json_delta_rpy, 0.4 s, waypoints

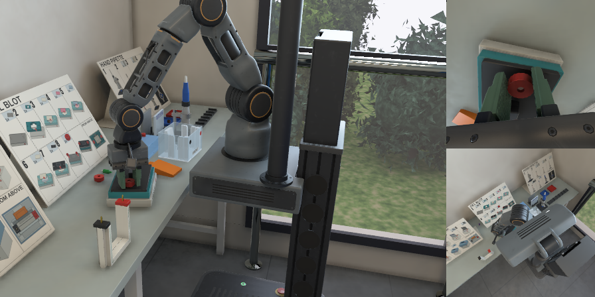R 320 279 73, 1 0 -100, 74 68 0, 29. Base. Camera -198 1250 605, 24 -90 -37, -96 -27 4

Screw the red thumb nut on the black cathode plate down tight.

{"arm": {"position": {"x": 1.6, "y": 0.2, "z": 1.2}, "rotation": {"roll": 0.9, "pitch": 0.2, "yaw": -50.9}, "grip": 0.22}, "base": {"forward": 0.1, "left": 0.0, "turn_left": 0.0}}
